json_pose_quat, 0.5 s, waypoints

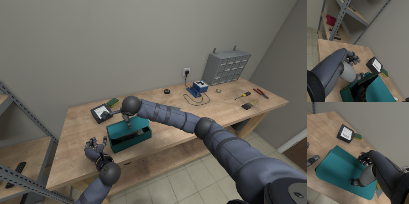R 566 -3 195, 0 0 -100, 98 17 0, 64, tips 16 8 124, 21 87 125, 4 87 125, -12 88 121, -28 90 109. L 524 151 151, 93 -18 -32, -16 -98 9, 38, tips 15 -20 125, 21 -74 126, 4 -74 125, -12 -75 122, -28 -76 109. Base. Camera 131 -24 679, 73 -21 -64, -28 -96 0
{"right": {"position": [0.566, -0.003, 0.195], "rotation": [0.000, -0.643, -0.766, 0.000], "gripper": 0.064, "thumb": [0.016, 0.008, 0.124], "index": [0.021, 0.087, 0.125], "middle": [0.004, 0.087, 0.125], "ring": [-0.012, 0.088, 0.121], "little": [-0.028, 0.090, 0.109]}, "left": {"position": [0.524, 0.151, 0.151], "rotation": [0.084, 0.810, -0.039, 0.579], "gripper": 0.038, "thumb": [0.015, -0.020, 0.125], "index": [0.021, -0.074, 0.126], "middle": [0.004, -0.074, 0.125], "ring": [-0.012, -0.075, 0.122], "little": [-0.028, -0.076, 0.109]}, "base": [0.000, 0.000, 0.000]}

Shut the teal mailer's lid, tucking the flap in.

{"right": {"position": [0.564, -0.003, 0.188], "gripper": 0.065, "thumb": [0.016, 0.007, 0.124], "ring": [-0.012, 0.087, 0.121]}, "left": {"position": [0.607, 0.169, 0.153], "rotation": [0.140, 0.854, -0.174, 0.470], "gripper": 0.040, "thumb": [0.015, -0.019, 0.125], "little": [-0.028, -0.077, 0.109]}}
